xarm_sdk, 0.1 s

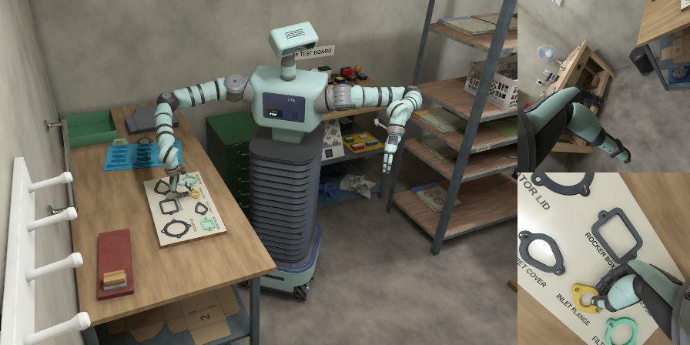R 473 -310 39, -50 55 -67, 40 -54 -74, 10, tips 13 27 105, 18 51 105, 3 49 105. L 322 459 223, 0 0 -100, -100 0 0, 81, tips 13 10 103, 18 -89 104, 3 -89 105. Base. Camera 1857 388 1126, -81 -23 -54, -28 96 1
right.set_servo_cartesian([472.6, -310.2, 38.6, -132.2, 2.9, 39.3])
right.set_gripper_position(106)
right.move_thumb(12.5, 27.3, 105.0)
right.move_index(17.8, 50.6, 105.3)
right.move_middle(3.5, 49.2, 104.8)
left.set_servo_cartesian([321.9, 459.2, 223.3, 179.9, 0.0, -90.1])
left.set_gripper_position(850)
left.move_thumb(12.7, 10.3, 103.3)
left.move_index(17.8, -89.0, 104.3)
left.move_middle(3.4, -89.5, 105.3)
base.move(0.0, 0.0, 0.0)

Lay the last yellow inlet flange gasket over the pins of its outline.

right.set_servo_cartesian([478.7, -322.6, 54.2, -132.3, 3.0, 38.9])
right.set_gripper_position(138)
right.move_thumb(12.4, 27.5, 105.0)
right.move_index(17.6, 51.8, 105.4)
right.move_middle(3.4, 54.3, 105.5)
left.set_servo_cartesian([322.4, 458.6, 223.6, 179.9, 0.0, -90.1])
base.move(-0.1, -0.1, 0.0)
